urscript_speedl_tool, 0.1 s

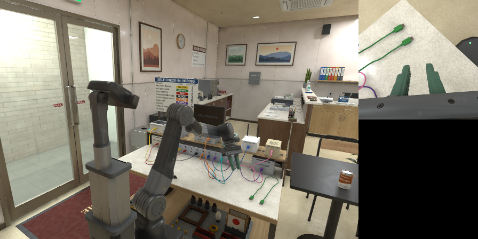R 327 522 1009, 20 84 -51, -93 0 -36, 27. Base. Camera 656, 0 24 97, 100 -2 0

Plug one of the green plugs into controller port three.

speedl(in_tool([0.063, -0.014, 0.075, -0.33, -0.02, 0.65]), a=5)
rq_move(193)
set_base([0.000, 0.000, 0.00])
